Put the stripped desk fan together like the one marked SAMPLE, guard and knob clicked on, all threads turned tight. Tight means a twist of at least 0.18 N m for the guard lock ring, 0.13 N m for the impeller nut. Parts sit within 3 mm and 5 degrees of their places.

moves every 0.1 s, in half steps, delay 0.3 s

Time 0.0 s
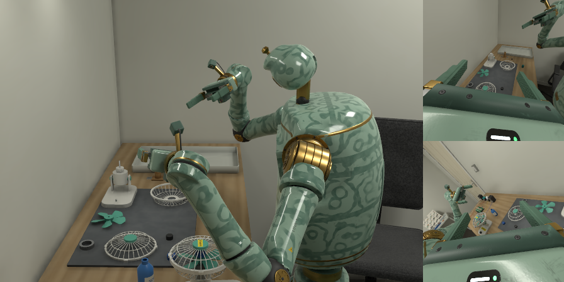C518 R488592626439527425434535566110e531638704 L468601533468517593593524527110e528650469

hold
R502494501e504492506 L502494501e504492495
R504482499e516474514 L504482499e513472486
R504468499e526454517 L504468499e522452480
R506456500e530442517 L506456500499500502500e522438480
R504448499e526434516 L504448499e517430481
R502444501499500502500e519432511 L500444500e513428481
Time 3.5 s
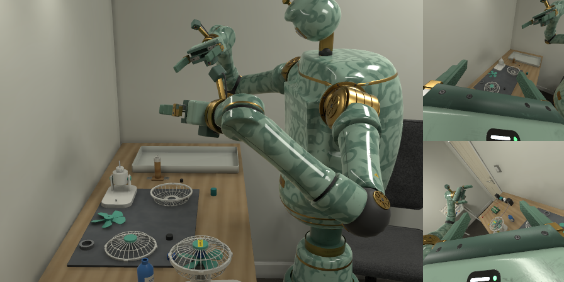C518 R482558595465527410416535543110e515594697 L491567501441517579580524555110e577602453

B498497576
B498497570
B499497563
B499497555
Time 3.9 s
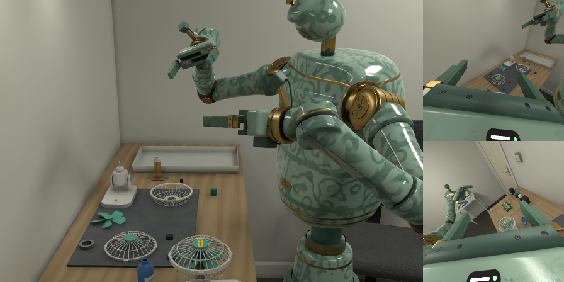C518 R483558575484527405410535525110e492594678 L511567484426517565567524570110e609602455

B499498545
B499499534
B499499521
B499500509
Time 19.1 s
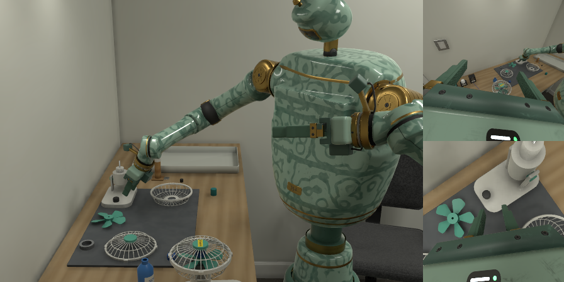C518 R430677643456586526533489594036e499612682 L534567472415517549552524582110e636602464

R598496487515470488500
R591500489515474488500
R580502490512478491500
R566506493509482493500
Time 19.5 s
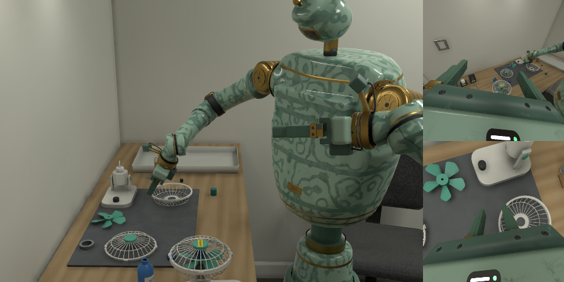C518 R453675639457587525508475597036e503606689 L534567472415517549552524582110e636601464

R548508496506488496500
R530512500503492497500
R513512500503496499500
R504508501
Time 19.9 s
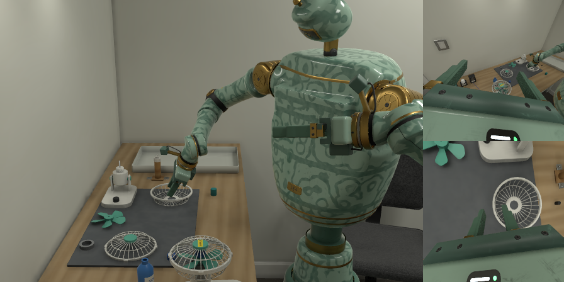C518 R465676638457587525496470595036e505606691 L534567472415517549552524582110e636601464

R502504501501500498500
hold
hold
hold
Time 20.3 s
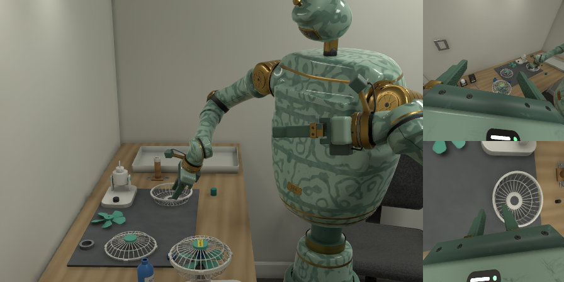C518 R466678638458587526494469595036e505606691 L534567472415517549552524582110e636601464

R494510506500500500492
R487522512
R485534514
R483536513
R486532510
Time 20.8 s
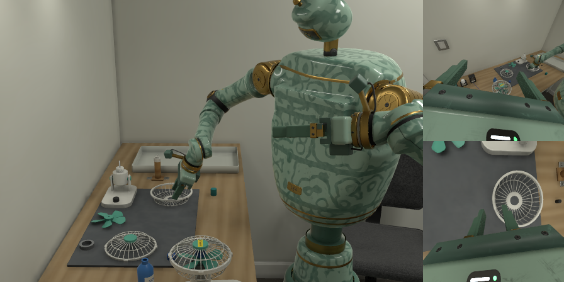C518 R466679639458587526494469595028e506607691 L534567472415517549552524582110e636601464

R492526506
R494518504
R497510503
hold
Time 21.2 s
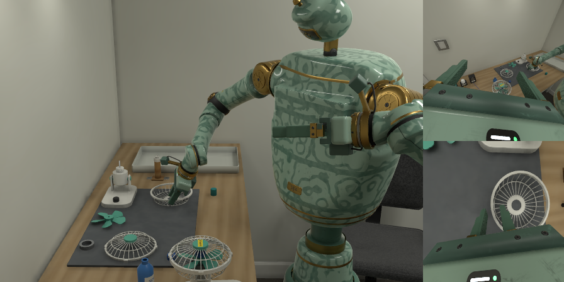C518 R462687641458587526494469595028e506609690 L534567472415517549552524582110e636601464

hold
hold
hold
R500500500
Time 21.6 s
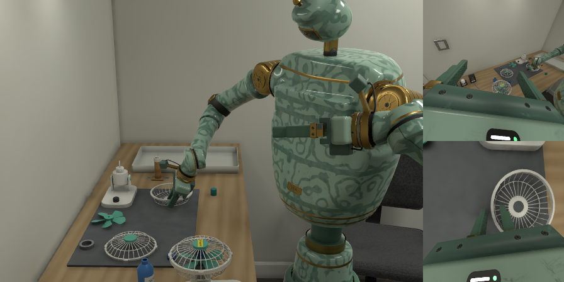C518 R462689642458587526494469595028e507610690 L534567472415517549552524582110e636601464

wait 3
R500498500499500502472
hold
R500500500
hold
hold
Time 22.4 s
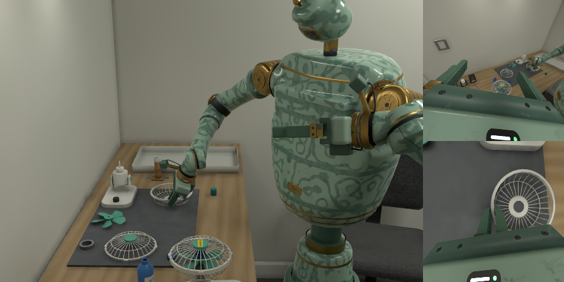C518 R462688642457587525494469595005e507609690 L534567472415517549552524582110e636601464

hold
R500480500
R498456499
R488432504
R479418505
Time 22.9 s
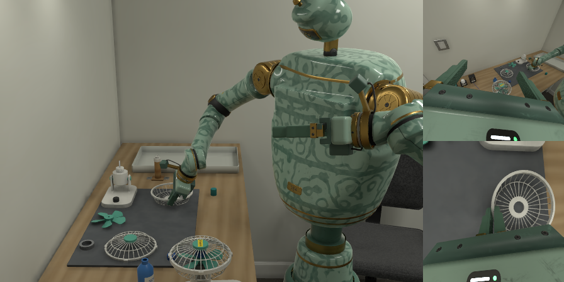C518 R462687642457587525494469595005e506609690 L534567472415517549552524582110e636601464

R463412508
R449414512501500498500
R438420514
R429426515
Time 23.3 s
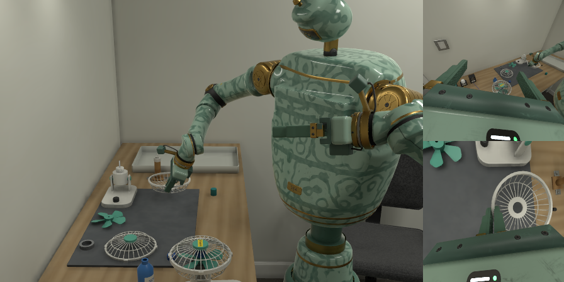C518 R457671643457587525494470595005e502598693 L534567472415517549552524582110e636601464

R422432517
R418440518
R413450518
R411458520
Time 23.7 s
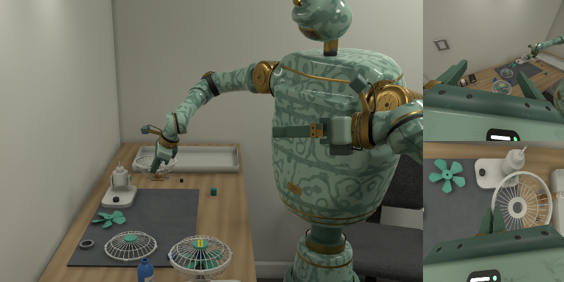C518 R442655646458587525494469595005e499589694 L534567472415517549552524582110e636601464

R409470519
R415488519
R433514515
R454532509
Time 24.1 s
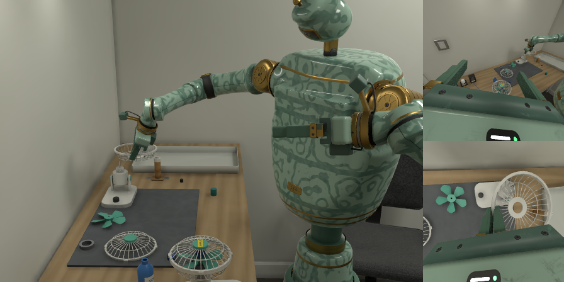C518 R423647650458587525493470595005e495593689 L534567472415517549552524582110e636601464

R475544504
R491544501
R500534500
R502520501500502500500
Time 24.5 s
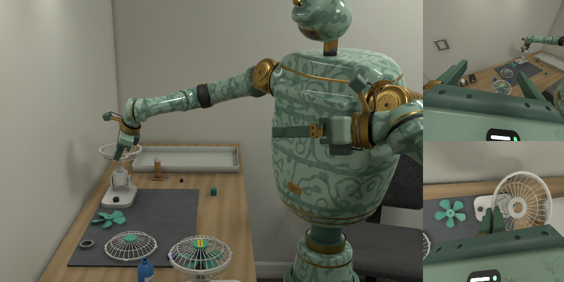C518 R413653652458587525494469595005e493600683 L533567472415517549552524582110e636601464

hold
R502502501
hold
hold
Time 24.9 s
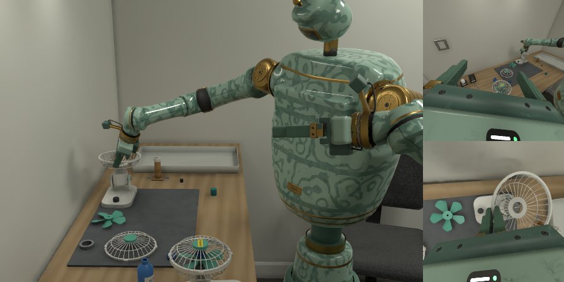C518 R413657652458587526494469595005e493602682 L534567472415517549552524582110e636601464

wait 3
R500502500502500501500
R497506501504500499500
R497510501507500498500
R496510499507500498500
R498508499
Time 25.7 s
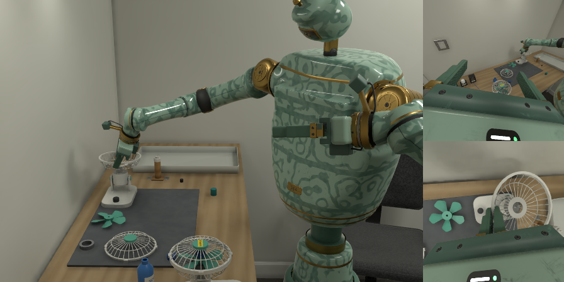C518 R412658652458587528494467594005e493603681 L534567472415517549552524582110e636601464

R500508500502500501500
R502510501
R500512500
R500512500
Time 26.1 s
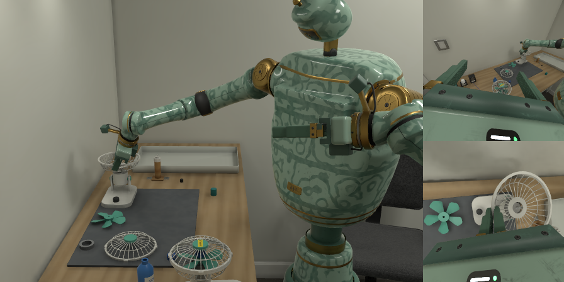C518 R412660652459586530494465593005e492605679 L533567472415517549552524582110e636601464

R500510500
R501510503
R502510501
R500512500
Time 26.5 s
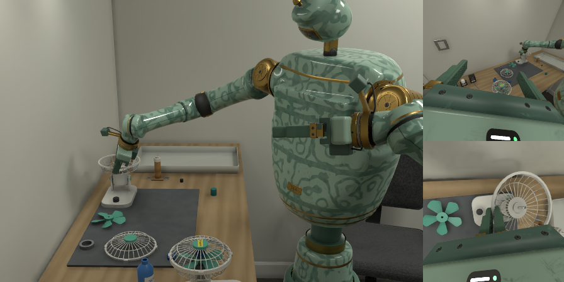C518 R412662652459586530494465593005e492606679 L533567472415517549552524582110e636601464

R500510500
R500506500
hold
hold
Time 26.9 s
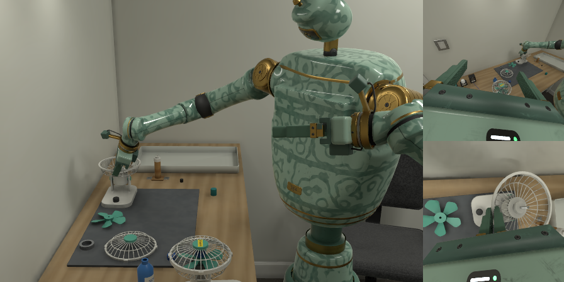C518 R412665652459586530494464593005e492607678 L534567472415517549552524582110e636601464

R500500500500500500535
R500498500
hold
R500498500498500499500
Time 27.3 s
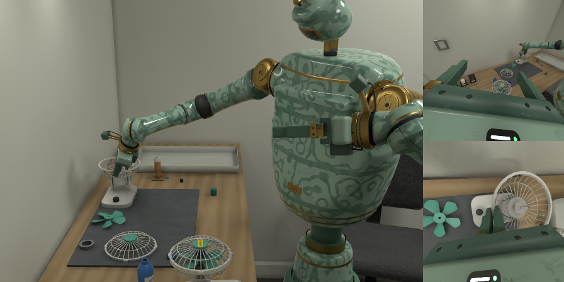C518 R412665652459586531494464593032e492607678 L534567472415517549552524582110e636601464

hold
hold
R502498501
hold
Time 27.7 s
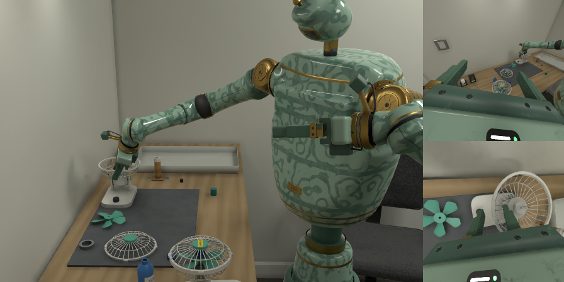C518 R412665652459586530494465593040e492607678 L534567472415517549552524582110e636601464

hold
hold
R508482494500500500516
R516466484e503494510
R520462467496498501500e501496504
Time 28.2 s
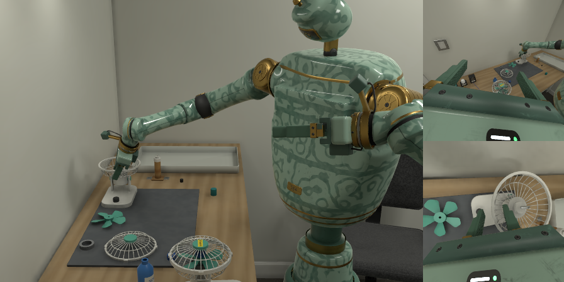C518 R412665652459586530494465593040e492607678 L534567472415517549552524582110e636601464

R516474448493496502500e498506493
R510490423490494503500
R504506404487492502500
R500514392484490503500
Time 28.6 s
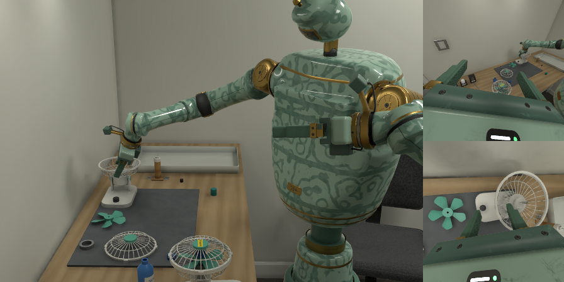C518 R415658645458587527493467594056e492606679 L534567472415517549552524582110e636601463

R497518393483490505500
R495524392483490505500
R495526394483490505500
R493528394481490506500
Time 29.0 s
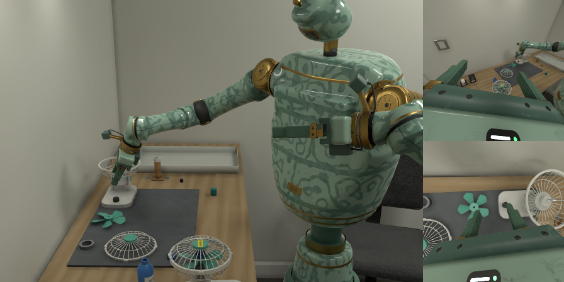C518 R416661621454588513487478597056e490613669 L533567472415517549552524582110e636602463

R493532394481490506500
R491534397483490507500
R487534402485490507500
R488534413485492505500
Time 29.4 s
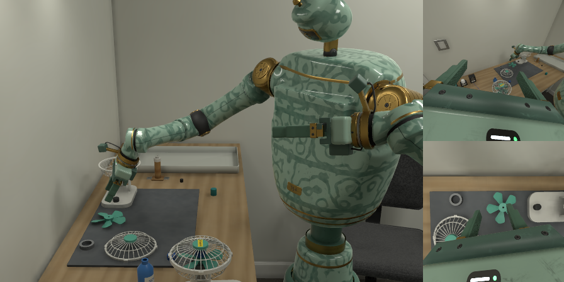C518 R414667601451587501481488597056e488619656 L533567472415517549552524582110e636601463

R488534426488494504500
R488530443490496503500
R489526460495496502500
R491520478497498503500
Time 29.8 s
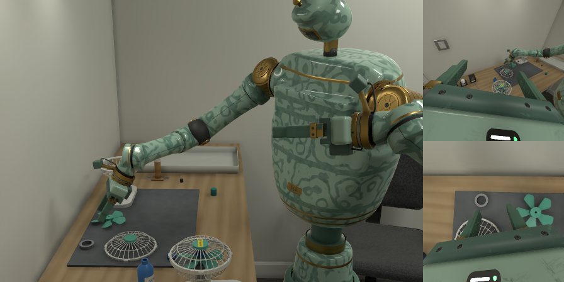C518 R411675580448585489475498597056e487622643 L533567472415517549552524582110e636601463

R493516489
R496508499497500501500
hold
hold
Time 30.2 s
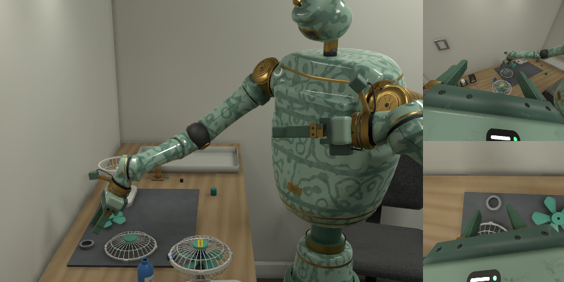C518 R410679576447584487474499597056e487623636 L533567472415517549552524582110e636601463

hold
hold
R492512499
R480526495
R475536493
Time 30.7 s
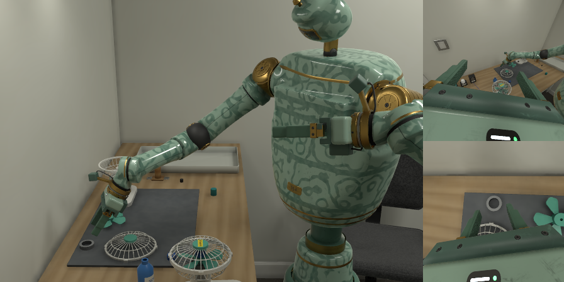C518 R409679576447583486474500597056e487623636 L534567472415517549552524582110e636602464

R475538493
R480536495501500503500
R486530497
R494520500
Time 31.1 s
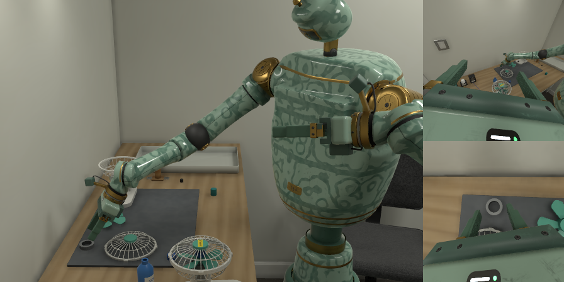C518 R405686575447584486474500597056e486621629 L533567472415517549552524582110e636602463

R498510499
R498504499
hold
hold
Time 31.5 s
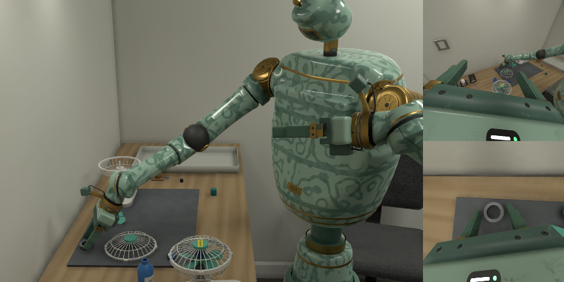C518 R403691575446583486474499597056e486620624 L533567472415517549552524582110e636601463

hold
hold
hold
hold
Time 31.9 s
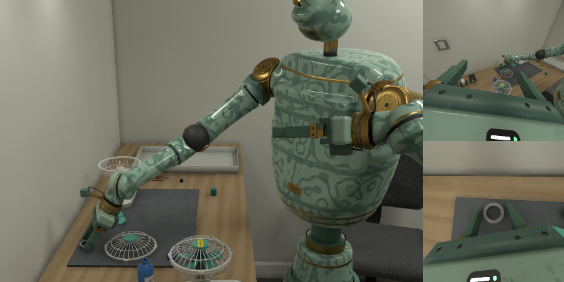C518 R402691574446583486474499597056e486620623 L534567472415517549552524582110e636601463

R502500501498500499460
R502498501500500500460
R500498500500500500460
R500500500500500500490
R500500500500500500490
R502498501500500500490
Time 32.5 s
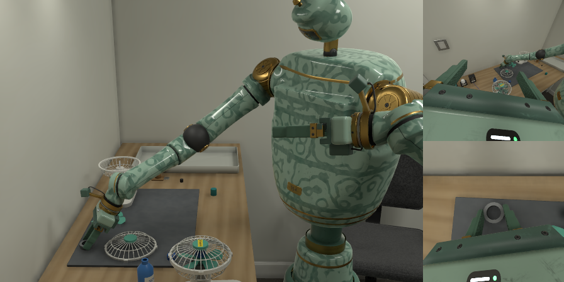C518 R402691574446583486474499597041e486620623 L534567472415517549552524582110e636602464

hold
R499500502
hold
hold
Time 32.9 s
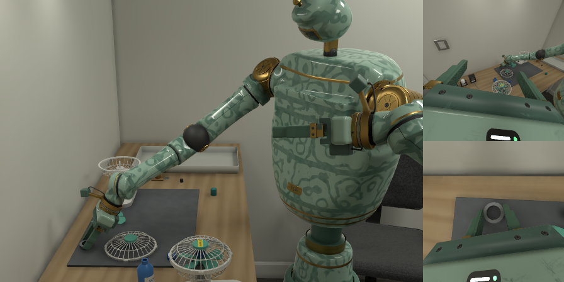C518 R403691574446583486474499597041e486620624 L534567472415517549552524582110e636602464

hold
R501480504
R502458513500504500500
R506444538501508498500
R508444562499512497500
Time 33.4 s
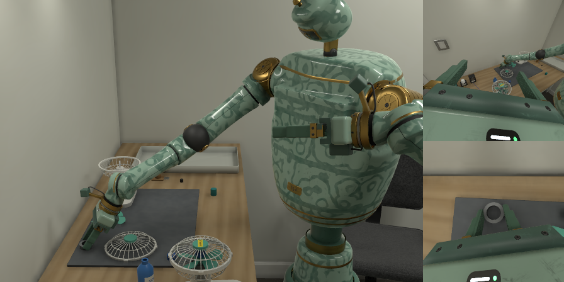C518 R402691574446583486474499597041e486620624 L534567472415517549552524582110e636602464

R507444583499514497500
R508448592501516496500
R509452594501518496500
R511454597501520498500e512492574
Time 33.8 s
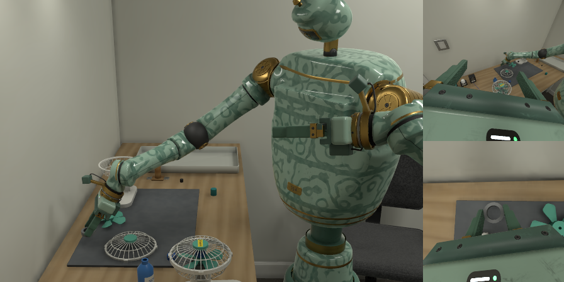C518 R403680584446583489481500598041e486621640 L534567472415517549552524582110e636602464

R510456599501520498500e515490573
R510460599501520498500
R509462601501522498500
R509462601501522498500
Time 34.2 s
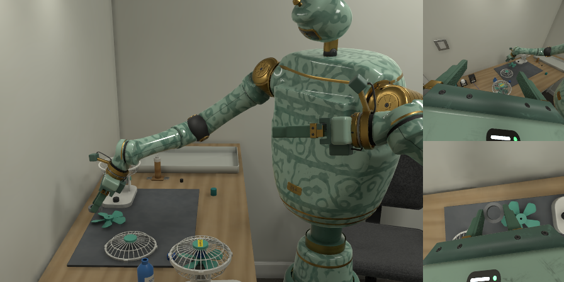C518 R405670603446584497494500600041e488619656 L534567472415517549552524582110e636602464

R511464601501520498500
R511466601501520498500
R511468601500522500500
R509470601502522501500
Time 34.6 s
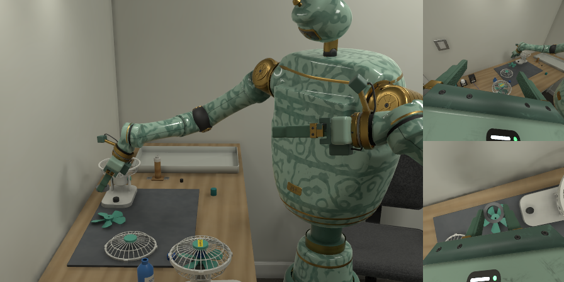C518 R408661627447585506510500599041e491613671 L534567472415517549552524582110e636602463

R511472601502520501500
R511476601500518500500
R511482597499516502500e525444551
R510490588501514503500
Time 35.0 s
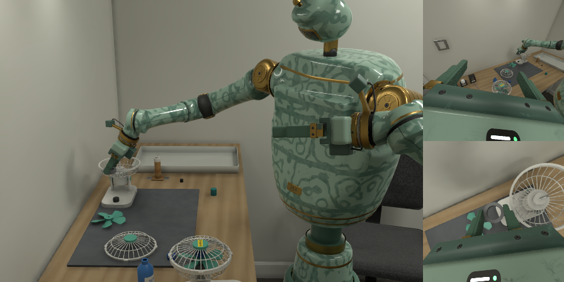C518 R410654648449585514525499597041e496603684 L534567472415517549552524582110e636602463

R507506570502512501500
R504522548502508501500
R502534526500506500500
R501538509
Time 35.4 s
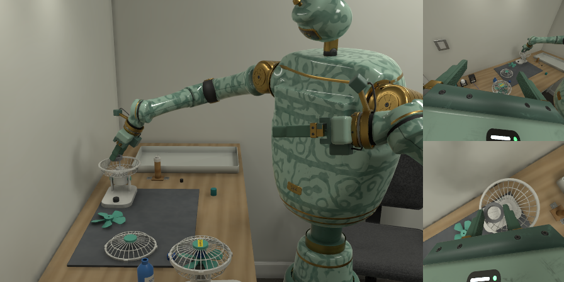C518 R412652665449584519534499594041e500592693 L534567472415517549552524582110e636601464

R502532501
R500518500
R501510498
hold
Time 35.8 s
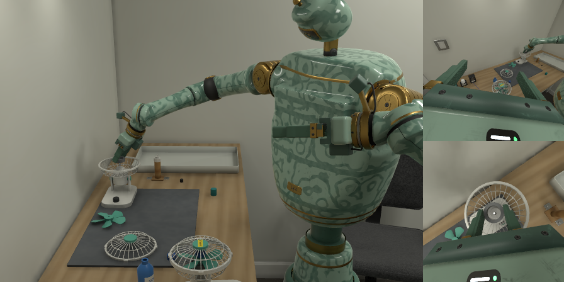C518 R412659670450584521538499593041e501595693 L533567472415517549552524582110e636601464

hold
hold
hold
hold
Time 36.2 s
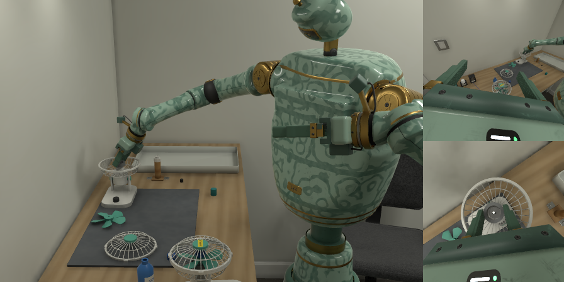C518 R412661670450584521538499593041e501597692 L534567472415517549552524582110e636601464

hold
R501506503501500503500
R501512503
R502516501
R502514501
R502514501
R500514500
R500508500
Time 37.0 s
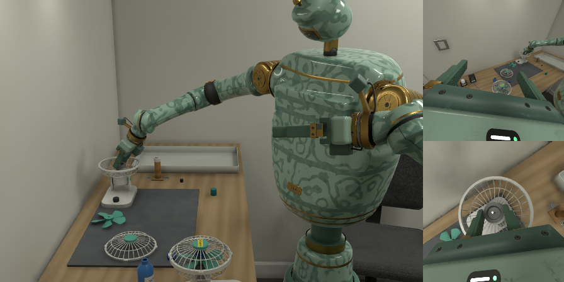C518 R412664670449583521538499593041e501598692 L534567472415517549552524582110e636601464

hold
hold
R501504503496496486512
R501504503495492473500
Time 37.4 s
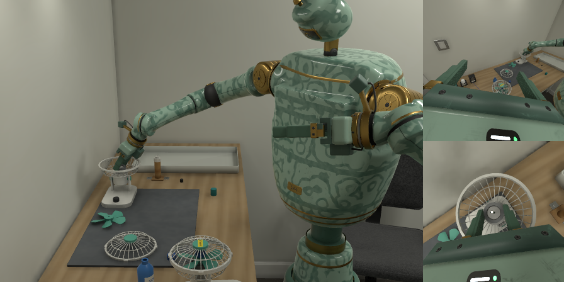C518 R412666670449583522538499593041e501599692 L534567472415517549552524582110e636601464

R502502501492490468500
R503496499492488468500
R503496499492488468500
R502498501492488468500
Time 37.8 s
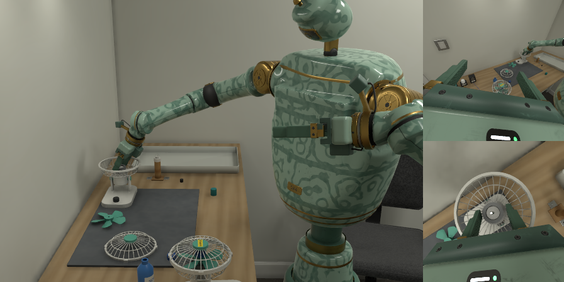C518 R412666671459589518534497594053e499600689 L534567472415517549552524582110e636601464

R502500501490488469500
R503502499490488469500
R503502499489488471500
R503500499490488473500
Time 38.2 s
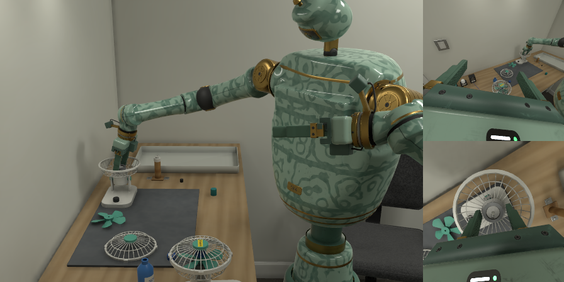C518 R413666670480597509525496597053e493602682 L534567472415517549552524582110e636601464

R503500499493492483500
hold
hold
R501498503
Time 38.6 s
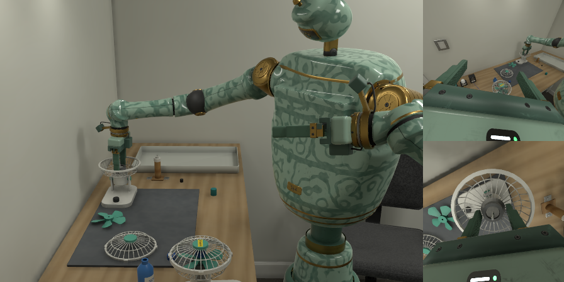C518 R413666670500600500516500599053e485602671 L533567472415517549552524582110e636601464

R501500503500506500484
R500502500500534500500
R501504498500568500500
R502504501500596500500
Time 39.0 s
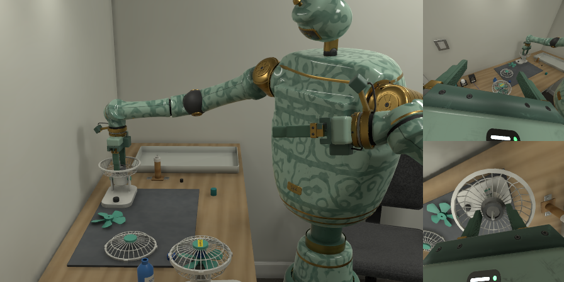C518 R413666670501600500517500599053e485602671 L534567472415517549552524582110e636601464

R501504503501612498500
R501504503501618498494
R502504501503620499500
R501504503503618499500
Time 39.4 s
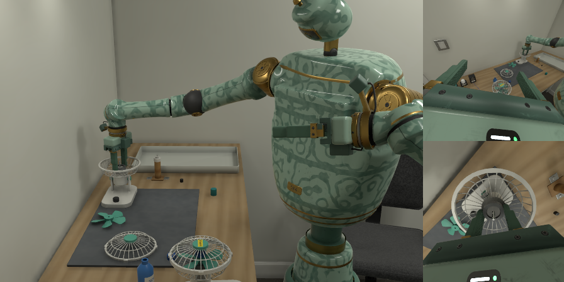C518 R413666670501600500563500577043e484602670 L534567472415517549552524582110e636601464

R501504503501620498500
R502504501501620498500
R502504501501620498500
R502504501501620498500
